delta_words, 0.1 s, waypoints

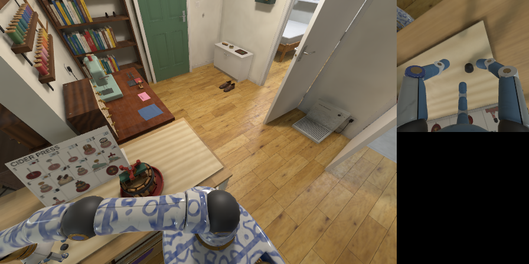R -577 786 30, -1 100 -1, -93 0 38, 58, tips 0 -37 146, 32 19 147, -32 18 147. Base. Camera 856, 0 75 66, 100 0 0

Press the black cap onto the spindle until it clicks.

R left 8 up 1 away 6 cw 12 tipleft 1 open 1t500500500i500501500m500500500 B500499500
